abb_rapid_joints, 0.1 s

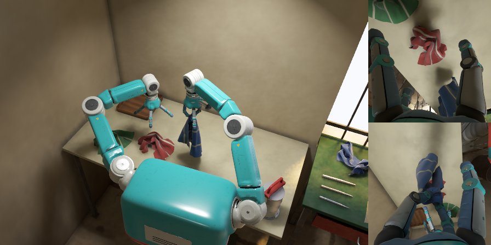R joints 139 11 -97 46 -40 97 127, 425 91 351, 0 -1 -100, -41 91 0, 0, tips 0 -1 122, 75 0 122, 0 11 121, -75 0 122. L joints 101 75 -79 98 -71 95 58, 474 321 229, -1 0 -100, 97 23 -1, 126, tips 0 73 123, 94 0 111, 0 -73 123, -96 0 108. Torso joints 333. Base. Camera -667 -269 1460, 66 24 -71, 35 -94 0
T_ROB_R: MoveAbsJ [138.9,11.3,-96.7,46.1,-39.9,97.5,126.7], vmax, fine, tool0;
T_ROB_R: g_MoveTo 0.0;
T_ROB_R: Set_thumb [0.0,-1.1,122.3];
T_ROB_R: Set_index [75.2,0.0,122.1];
T_ROB_R: Set_middle [0.0,11.3,121.3];
T_ROB_R: Set_ring [-75.3,0.0,122.1];
T_ROB_L: MoveAbsJ [100.9,75.3,-78.6,97.6,-71.0,94.8,57.9], vmax, fine, tool0;
T_ROB_L: g_MoveTo 126.1;
T_ROB_L: Set_thumb [0.0,72.8,123.4];
T_ROB_L: Set_index [93.8,0.0,110.7];
T_ROB_L: Set_middle [0.0,-72.9,122.8];
T_ROB_L: Set_ring [-96.2,0.0,108.3];
Set_torso [333.1];
Set_base [0.0,0.0,0.0];

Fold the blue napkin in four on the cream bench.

T_ROB_R: Set_thumb [0.0,19.4,106.1];
T_ROB_R: Set_index [75.5,0.0,122.0];
T_ROB_R: Set_middle [0.0,-16.7,101.1];
T_ROB_R: Set_ring [-75.1,0.0,122.0];
T_ROB_L: Set_thumb [0.0,73.1,122.8];
T_ROB_L: Set_index [96.2,0.0,108.4];
T_ROB_L: Set_middle [0.0,-72.8,122.8];
T_ROB_L: Set_ring [-96.2,0.0,108.2];
